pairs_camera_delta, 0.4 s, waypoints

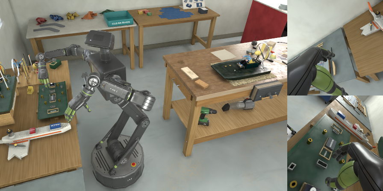R -788 -95 1896, 0 79 61, 28 58 -76, 53, tips 15 13 125, 24 81 126, 6 81 125, -10 40 66, -21 39 60. L -346 99 1225, -1 78 62, 86 -31 40, 96, tips 15 12 123, 21 -106 124, 4 -106 125, -13 -107 122, -28 -104 102. Base. Camera 1231, 1 -78 -62

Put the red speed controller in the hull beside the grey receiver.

R: position x=+7 y=+85 z=-117 rotation rx=+0.3 ry=-0.6 rz=-0.1 grip=+1 thumb thumb_x=+0 thumb_y=+0 thumb_z=+0 index index_x=+0 index_y=+0 index_z=+0 middle middle_x=+0 middle_y=+0 middle_z=+0 ring ring_x=+0 ring_y=+0 ring_z=+0 little little_x=+0 little_y=+0 little_z=-1 | L: position x=-1 y=+1 z=-1 rotation rx=+0.1 ry=+0.0 rz=+0.0 | base forward=+0 left=+0 turn_left=+0.0
